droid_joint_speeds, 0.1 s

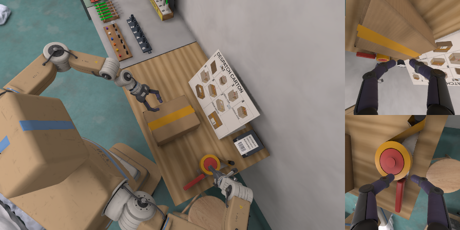R joints 47 86 -70 100 -53 3 -146, 318 -492 91, 22 21 -95, -36 -89 -28, 35, tips 0 -26 146, 0 26 147. L joints 86 13 -102 83 -32 2 -7, 454 -68 190, 16 -69 -71, 97 22 0, 29, tips 0 23 146, 0 -22 146. Torso joints 534. Base. Camera 124 -314 1133, 32 15 -94, 53 -85 4

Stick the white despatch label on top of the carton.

[-0.19, -0.07, -0.03, -0.85, 0.77, 0.89, 0.25, 0.72, 0.000, 0.000, 0.000, 0.000, 0.000, 0.000, 0.00, 0.00, 0.00, 0.00, 0.00, 0.00, 0.00, 0.77, 0.000, 0.000, 0.000, 0.000, 0.000, 0.000, 0.000, 0.000, 0.000, 0.00]
